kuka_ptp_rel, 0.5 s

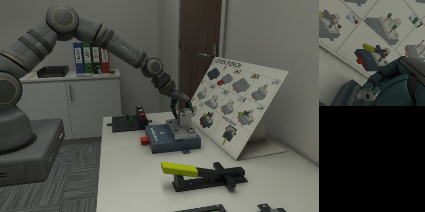R joints -40 45 -31 87 8 20 26, 608 135 68, 0 0 -100, 99 -16 0, 20, tips 19 23 104, 18 55 106, 5 56 106. Torso joints 502. Base. Camera 365 -678 385, 18 93 -31, 98 -20 -1

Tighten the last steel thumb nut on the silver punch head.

GRIP(35.9)
SET_thumb({thumb_x -4.7, thumb_y -5.7, thumb_z 0.1})
SET_index({index_x 1.1, index_y 6.3, index_z 0.1})
SET_middle({middle_x 1.0, middle_y 5.0, middle_z 0.0})
